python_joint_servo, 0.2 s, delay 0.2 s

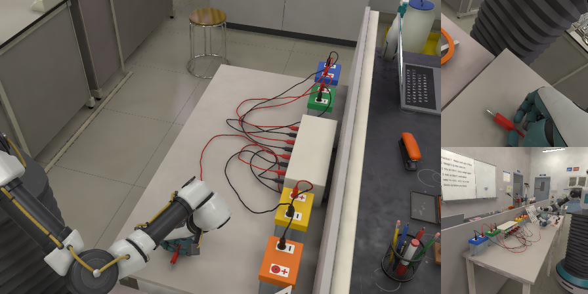R joints 5 50 93 85 -107 -106, 312 -414 2, 0 0 -100, -42 91 0, 4, tips 18 33 106, 18 62 108, 6 43 74, -10 40 66, -21 39 60. Torso joints 333. Base. Camera -119 -955 1019, 55 49 -67, 67 -75 0
arm.servo_j([0.086, 0.878, 1.618, 1.490, -1.863, -1.855])
arm.gripper.move(0.004)
arm.move_thumb(0.018, 0.033, 0.106)
arm.move_index(0.018, 0.062, 0.108)
arm.move_middle(0.006, 0.043, 0.074)
arm.move_ring(-0.010, 0.040, 0.066)
arm.move_little(-0.021, 0.039, 0.060)
torso.move(0.333)
base.move(0.000, 0.000, 0.000)

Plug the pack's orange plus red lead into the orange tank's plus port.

arm.servo_j([0.097, 0.851, 1.588, 1.460, -1.871, -1.880])
arm.move_thumb(0.018, 0.031, 0.106)
arm.move_index(0.018, 0.055, 0.108)
arm.move_middle(0.006, 0.044, 0.074)
arm.move_ring(-0.010, 0.041, 0.065)
